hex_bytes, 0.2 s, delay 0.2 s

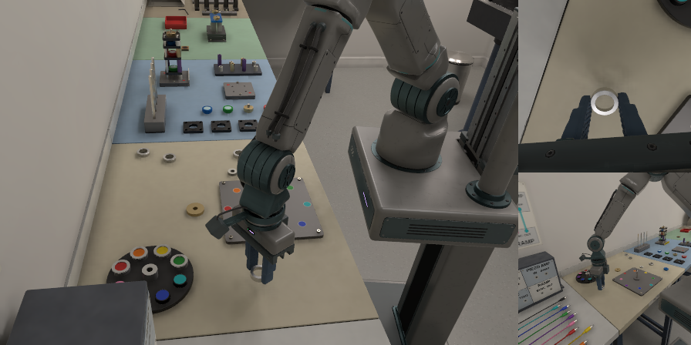R 30 589 526, 1 100 0, -64 1 77, 31. Base. Camera 1490, 3 58 81, 100 -5 0

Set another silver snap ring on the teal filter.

9A99877FB7ED807766FFF800800800
